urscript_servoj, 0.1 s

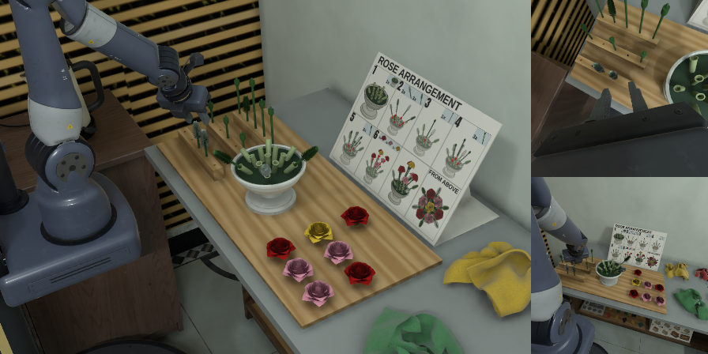R joints -9 10 124 40 25 -68, 401 113 1015, 39 33 -86, 68 -73 3, 34. Torso joints 543. Base. Camera -77 -1223 1841, 35 73 -58, 88 -47 -6
servoj([-0.1507, 0.1830, 2.1558, 0.7003, 0.4294, -1.1932])
rq_move(177)
set_torso([0.543])
set_base([0.000, 0.000, 0.0000])

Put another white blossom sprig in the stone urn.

servoj([-0.2048, 0.3128, 2.0507, 0.7261, 0.4745, -1.2886])
